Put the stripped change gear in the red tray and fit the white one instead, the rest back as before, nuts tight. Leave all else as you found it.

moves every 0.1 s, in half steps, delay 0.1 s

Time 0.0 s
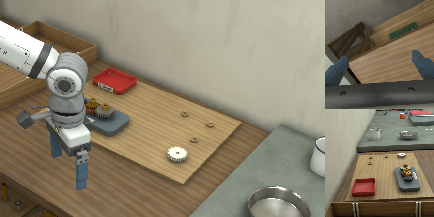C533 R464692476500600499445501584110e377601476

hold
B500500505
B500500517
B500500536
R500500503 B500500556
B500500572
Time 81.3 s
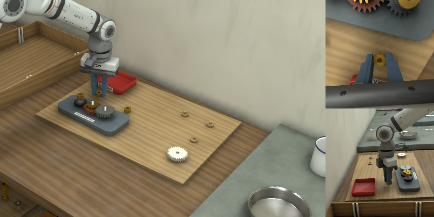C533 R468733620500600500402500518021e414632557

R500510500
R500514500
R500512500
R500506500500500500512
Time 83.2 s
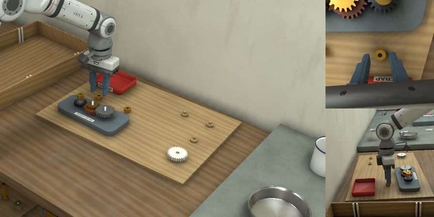C533 R468729620500600500413500550034e413631556

R515460438500604500500
R518478418501604501500
R520492408500604503500
R521498407499602501500
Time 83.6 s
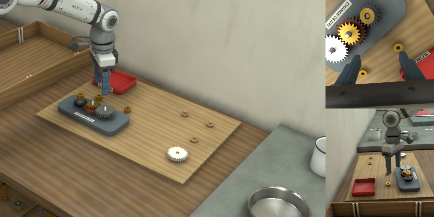C533 R472720605500600501481499598069e411622544

R518500421497596500500
R514498439500584500500
R508500462500558500500
R503500480500532500500
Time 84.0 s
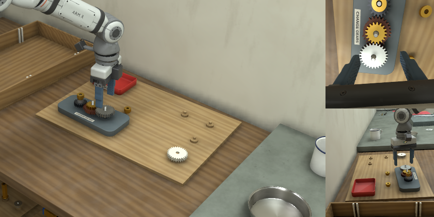C533 R475720589500600501546499589069e411618537

hold
hold
hold
R500502500499506501500
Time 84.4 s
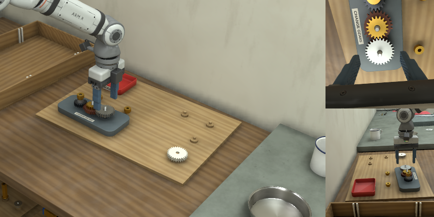C533 R476720588500600501554500584069e411618537

R500506500499510501500
R500516500500508500500
R499524501
R499528501
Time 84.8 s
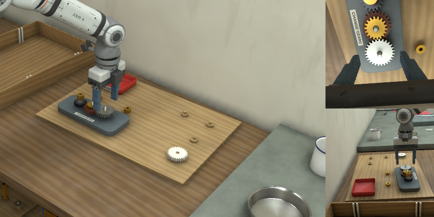C533 R476722588500600500558500581069e412618537

R500526500
R499518499
R499508499
R500502500
